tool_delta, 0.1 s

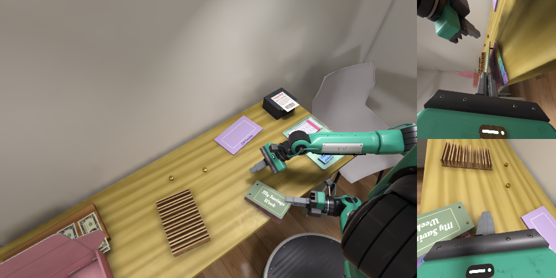R 121 909 528, -76 64 -14, -40 -29 87, 0. L 244 943 409, -97 11 22, 10 99 -6, 2. Base. Camera 983, -5 80 60, 100 6 0

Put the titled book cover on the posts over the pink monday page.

R500500500 L500505501500500500498
